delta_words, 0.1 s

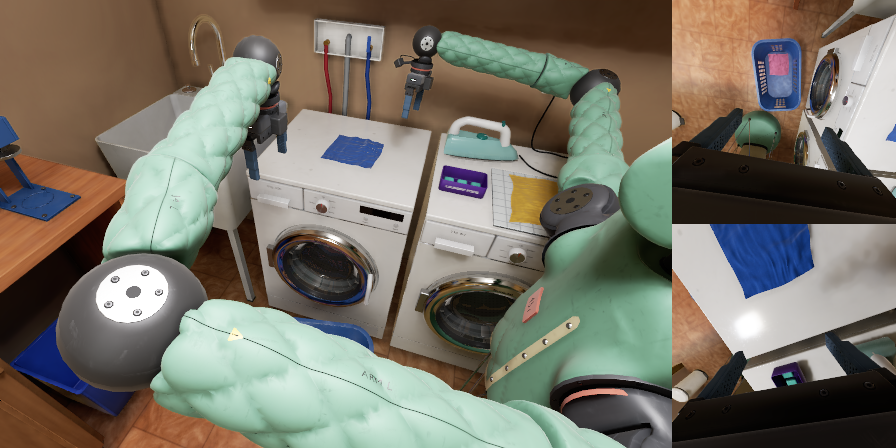R 272 501 1124, -8 99 -12, 49 14 86, 110. L -136 423 666, 0 100 0, 38 0 93, 110. Camera 1549, 2 68 74, 100 -3 0

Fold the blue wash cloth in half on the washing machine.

R left 6 down 19 away 1 tipnear 1 L right 0
